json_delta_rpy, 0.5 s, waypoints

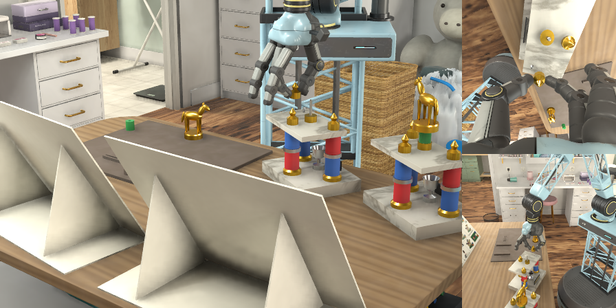R 632 -38 204, -1 -1 -100, 61 -79 0, 21, tips 0 -23 176, 30 95 176, 0 22 178, -30 95 176. Camera 2351 1 659, -94 -10 -34, -10 99 -2

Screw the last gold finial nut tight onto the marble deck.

{"arm": {"position": {"x": 1.3, "y": 21.8, "z": -15.6}, "rotation": {"roll": 0.0, "pitch": 0.0, "yaw": 1.8}, "grip": 0.04, "thumb": {"thumb_x": 0.0, "thumb_y": 6.2, "thumb_z": -2.0}, "index": {"index_x": 0.0, "index_y": -0.5, "index_z": -0.1}, "middle": {"middle_x": 0.0, "middle_y": -10.6, "middle_z": -3.2}, "ring": {"ring_x": 0.0, "ring_y": -0.9, "ring_z": -0.1}}}
